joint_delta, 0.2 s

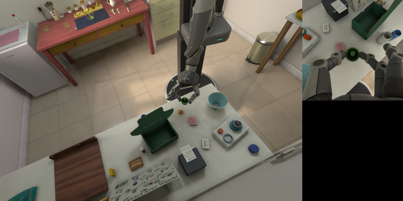R joints 15 23 -13 143 1 -28 108, 498 -225 153, 55 -30 -78, -47 -88 0, 37, tips 0 -32 175, 30 95 175, 0 29 177, -30 99 175. Torso joints 774. Base. Camera 974 -385 951, -54 -4 -84, 15 98 -15

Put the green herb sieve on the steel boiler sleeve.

R434465501496537547458485t500512496i500499501m500481494r500499501 B500500500
